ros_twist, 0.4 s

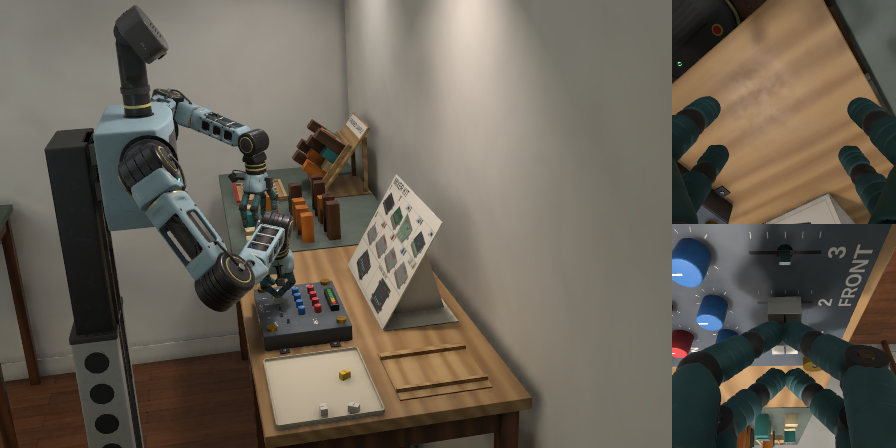R 333 1 83, -1 47 -88, -100 -1 0, 0, tips 18 -8 131, 19 6 131, -19 8 131, -19 -6 132. L 328 333 156, 0 0 -100, 60 80 0, 80, tips 19 48 131, 19 -48 131, -19 -47 131, -19 47 131. Base. Camera 181 -1826 902, 16 93 -34, 98 -18 -4

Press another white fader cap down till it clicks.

right_twist: {linear: {x: 0.000, y: 0.002, z: 0.000}, angular: {x: 0.00, y: 0.00, z: 0.00}}
right_gripper: {position: 0.001}
right_thumb: {thumb_x: -0.001, thumb_y: 0.028, thumb_z: -0.010}
right_index: {index_x: 0.000, index_y: -0.039, index_z: -0.023}
right_middle: {middle_x: 0.000, middle_y: -0.042, middle_z: -0.018}
right_ring: {ring_x: 0.000, ring_y: 0.039, ring_z: -0.021}
left_twist: {linear: {x: 0.000, y: 0.000, z: 0.000}, angular: {x: 0.00, y: 0.00, z: 0.00}}
left_gripper: {position: 0.080}
left_thumb: {thumb_x: 0.000, thumb_y: 0.000, thumb_z: 0.000}
left_index: {index_x: 0.000, index_y: 0.000, index_z: 0.000}
left_middle: {middle_x: 0.000, middle_y: 0.000, middle_z: 0.000}
left_ring: {ring_x: 0.000, ring_y: 0.000, ring_z: 0.000}
cmd_vel: {linear: {x: 0.000, y: 0.000}, angular: {z: 0.000}}
